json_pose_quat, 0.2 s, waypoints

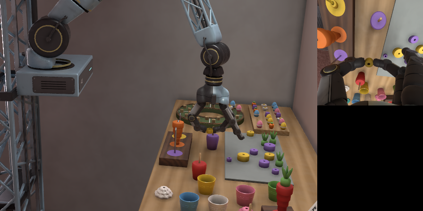R 632 -63 108, 1 0 -100, 100 -7 1, 18, tips 0 -25 158, 30 96 176, 0 17 160, -30 106 171. Base. Camera 416 -1494 636, 2 96 -29, 100 -1 3
{"arm": {"position": [0.632, -0.063, 0.108], "rotation": [0.002, 0.730, 0.683, 0.003], "gripper": 0.018, "thumb": [0.000, -0.025, 0.158], "index": [0.030, 0.096, 0.176], "middle": [0.000, 0.017, 0.160], "ring": [-0.030, 0.106, 0.171]}, "base": [0.000, 0.000, 0.000]}

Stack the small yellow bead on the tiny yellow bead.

{"arm": {"position": [0.598, -0.014, 0.127], "rotation": [-0.002, 0.675, 0.738, 0.000], "gripper": 0.004, "thumb": [0.000, -0.020, 0.156], "index": [0.030, 0.095, 0.176], "middle": [0.000, 0.009, 0.156], "ring": [-0.030, 0.108, 0.171]}}
